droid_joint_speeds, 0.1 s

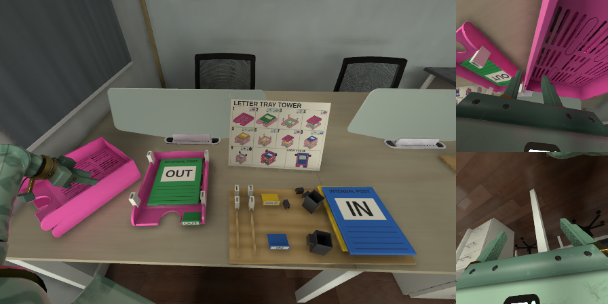R joints -45 -3 19 122 39 -59 -8, 169 -326 725, 41 0 -91, -2 100 -1, 110. L joints -7 40 46 88 94 -104 -18, 343 615 895, 49 -13 -87, 29 96 2, 40. Torso joints 363. Base. Head 20 44. Camera 134 28 1404, 68 25 -69, 34 -94 0

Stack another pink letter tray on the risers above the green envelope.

[0.00, 0.00, 0.00, 0.00, 0.00, 0.00, 0.00, 0.00, 0.09, -0.19, -0.08, -0.28, -0.29, 0.29, -0.43, 0.64, 0.000, 0.000, 0.000, 0.00, 0.00, 0.00]
